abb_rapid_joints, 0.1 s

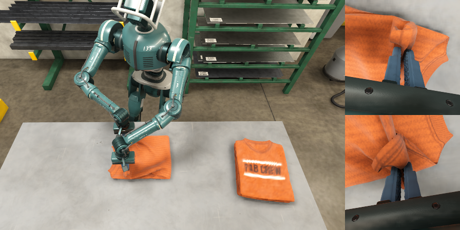R joints 70 3 -93 76 71 -82 48, 437 59 870, 1 0 -100, 45 -89 0, 7. L joints 72 17 -85 53 72 -77 -116, 599 150 868, 7 3 -100, 45 -89 0, 7. Torso joints 456. Base. Camera 984 550 1974, -58 -22 -79, -39 92 3
T_ROB_R: MoveAbsJ [70.2,2.6,-92.6,76.2,71.0,-82.0,48.4], vmax, fine, tool0;
T_ROB_R: g_MoveTo 7.2;
T_ROB_L: MoveAbsJ [71.5,17.2,-84.8,52.9,72.3,-77.2,-116.3], vmax, fine, tool0;
T_ROB_L: g_MoveTo 7.5;
Set_torso [455.6];
Set_base [0.0,0.0,0.0];

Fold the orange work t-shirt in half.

T_ROB_R: MoveAbsJ [69.5,3.0,-93.0,75.5,70.5,-81.1,47.5], vmax, fine, tool0;
T_ROB_R: g_MoveTo 4.9;
T_ROB_L: MoveAbsJ [71.5,15.9,-86.3,51.3,72.4,-75.5,-115.8], vmax, fine, tool0;
T_ROB_L: g_MoveTo 5.3;
Set_base [-0.1,0.1,0.0];
